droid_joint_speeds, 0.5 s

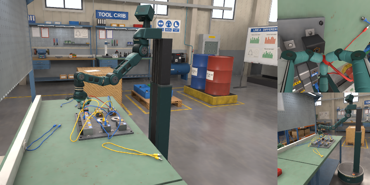R joints -18 46 61 3 -100 138, 558 104 929, -24 -49 -84, -43 -72 55, 10, tips 0 -12 135, 12 7 136, -13 8 136. Torso joints 700. Base. Camera 682 1664 1414, -33 -91 -24, -94 33 2

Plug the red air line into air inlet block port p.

[0.00, 0.00, -0.04, 0.00, 0.04, 0.00, 1.00, 0.000, 0.000, 0.000, 0.000, 0.000, 0.000, 0.000, 0.000, 0.000, 0.000, 0.000, 0.000, 0.000]
